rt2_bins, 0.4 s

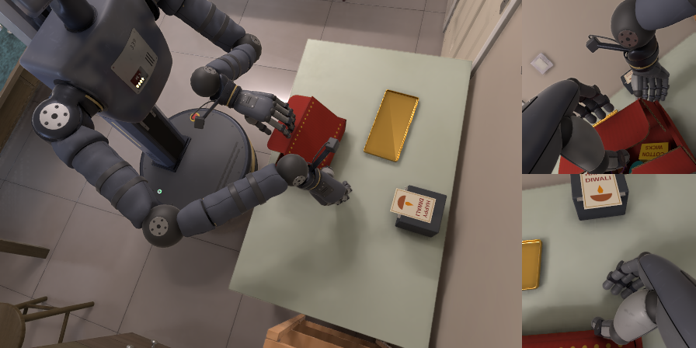R 671 -61 52, -5 57 -82, 83 -43 -35, 40, tips 15 19 124, 21 74 125, 4 74 125, -12 75 121, -28 77 109. L 498 -22 164, 48 -2 -88, -87 5 -48, 54, tips 15 -10 124, 21 -80 125, 4 -78 126, -12 -78 122, -29 -82 109. Base. Camera 737 -380 989, -27 26 -93, 92 36 -16

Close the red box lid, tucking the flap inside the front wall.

0 128 128 128 128 128 128 150 128 128 128 128 128 128 128 128 128 128 128 128 128 128 128 142 129 133 130 175 128 106 128 126 128 128 128 128 128 128 128 128 128 128 128 128 128 128 128 128
